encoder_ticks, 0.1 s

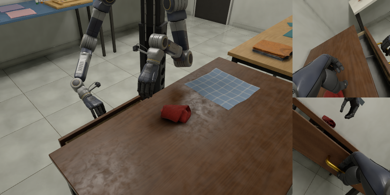R joints 29 30 -66 43 117 -46 -110, 511 -9 39, 19 47 -86, 31 81 50, 0, tips 15 41 123, 24 55 127, 3 52 125, -12 58 122, -28 57 109. L joints 56 18 -59 115 11 -87 9, 460 219 242, -1 0 -100, -100 0 1, 31, tips 15 -24 125, 21 -70 126, 4 -70 126, -13 -70 122, -27 -72 109. Torso joints 610. Base. Camera 1221 596 835, -72 -35 -59, -43 90 -1
2377,2387,1293,2543,3384,1522,793,0,15,41,123,24,55,127,3,52,125,-12,58,122,-28,57,109,2687,2250,1379,3360,2178,1054,2156,31,15,-24,125,21,-70,126,4,-70,126,-13,-70,122,-27,-72,109,610,0,0,2048

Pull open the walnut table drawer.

2535,2366,1235,2594,3330,1453,801,0,19,68,110,19,33,118,4,44,121,-12,54,120,-27,54,108,2686,2250,1379,3360,2177,1054,2156,31,15,-24,125,21,-69,125,4,-70,126,-13,-70,122,-27,-72,109,609,0,0,2048
